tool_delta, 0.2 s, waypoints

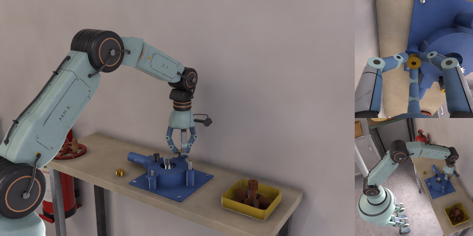R 17 534 1220, 0 100 0, -80 0 -60, 24, tips 0 -20 146, 17 10 146, -17 10 146. Base. Camera 606, 0 32 95, 100 0 0

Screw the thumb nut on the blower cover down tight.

R500500500500500532484t500509496i487492493m511494494 B500500500
